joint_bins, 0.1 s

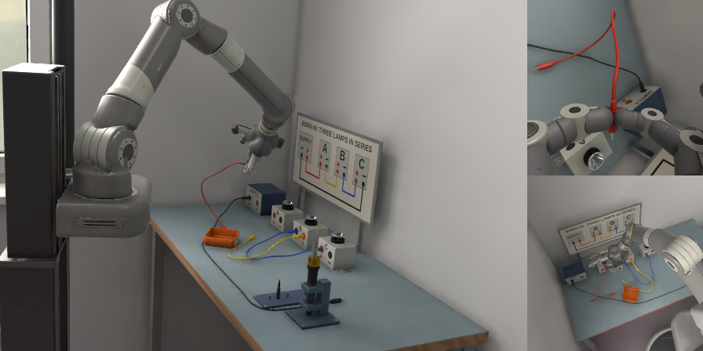R joints -57 35 -29 101 48 71 -113, 459 480 1020, -20 60 -77, 17 80 57, 1, tips 0 -15 158, 30 99 175, 0 9 161, -30 96 175. Torso joints 772. Camera 204 -1486 1487, 15 96 -24, 99 -14 7

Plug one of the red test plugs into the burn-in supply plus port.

130 136 134 126 139 122 115 0 128 128 128 128 128 128 128 128 128 128 128 128 128
